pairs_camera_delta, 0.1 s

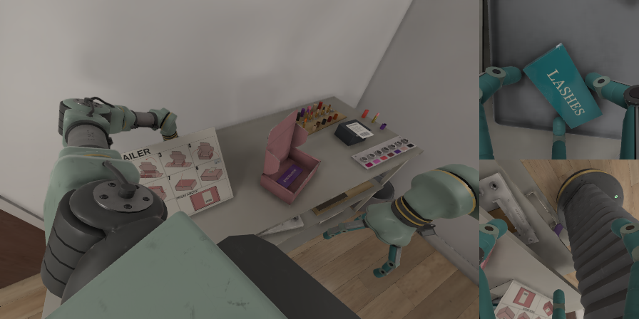R 301 213 477, -24 68 70, -57 48 -67, 135, tips 0 -75 146, 66 38 147, -66 37 147. L -295 8 876, -4 67 74, -96 -23 16, 83, tips 0 44 147, 51 -28 143, -40 -23 147. Base. Head 42 47. Camera 670, 0 -68 -74

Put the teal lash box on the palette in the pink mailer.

R: position x=+0 y=+0 z=+0 grip=-1 index index_x=+0 index_y=+0 index_z=+0 middle middle_x=+0 middle_y=+1 middle_z=+0 | L: position x=+0 y=+0 z=+0 rotation rx=+0.0 ry=+0.0 rz=-0.1 grip=-4 thumb thumb_x=+0 thumb_y=+3 thumb_z=+0 index index_x=-8 index_y=+4 index_z=+3 middle middle_x=+0 middle_y=+0 middle_z=+0 | head pan=-0.2 tilt=+0.0
